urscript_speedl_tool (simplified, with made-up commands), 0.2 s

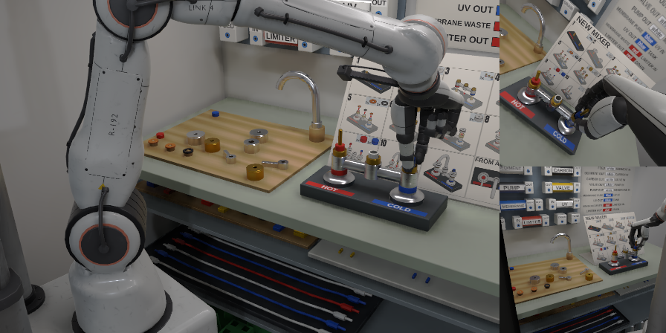R 289 464 983, 3 100 7, 47 -7 88, 13, tips 21 49 176, 34 86 178, 9 82 177, -15 61 79, -31 59 72. Base. Camera 587, -2 43 90, 100 4 0

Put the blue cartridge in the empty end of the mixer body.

speedl(in_tool([0.000, 0.000, 0.000, 0.00, 0.00, 0.00]), a=5)
rq_move(210)
set_thumb([0.000, -0.030, 0.000])
set_index([0.000, 0.035, 0.000])
set_middle([0.000, 0.043, 0.000])
set_ring([0.002, -0.012, 0.027])
set_little([0.002, -0.010, 0.015])
set_base([0.000, 0.000, 0.00])
